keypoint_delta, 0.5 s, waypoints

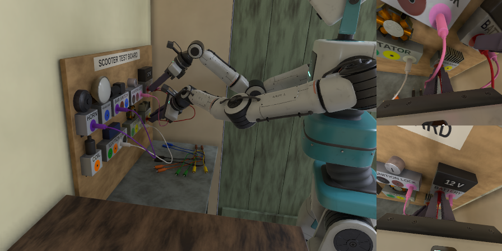R -148 249 1218, -70 67 24, 17 -18 97, 12. L -147 381 1193, -64 55 54, 13 -61 78, 11. Base. Camera 1320, 1 33 95, 100 -3 0

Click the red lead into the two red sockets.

R497494500501497510498501488 L484502502495503491498490509 B500500500
